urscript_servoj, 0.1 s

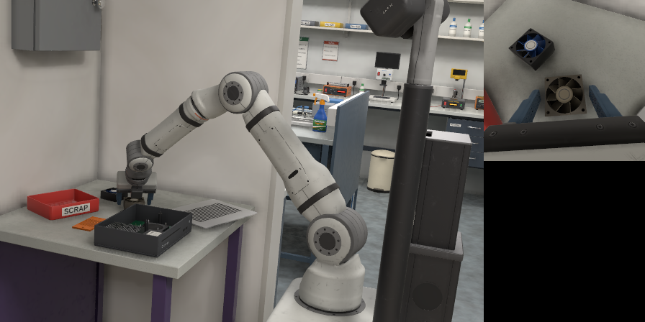R joints 12 38 92 -59 34 -87, 705 -250 24, 34 -56 -76, -86 -51 0, 77. Torso joints 389. Camera -110 1328 544, 29 -93 -21, -95 -31 8
servoj([0.2168, 0.6580, 1.6112, -1.0265, 0.5888, -1.5254])
rq_move(76)
set_torso([0.389])

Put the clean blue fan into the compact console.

servoj([0.2161, 0.6576, 1.6135, -1.0284, 0.5892, -1.5227])
rq_move(70)
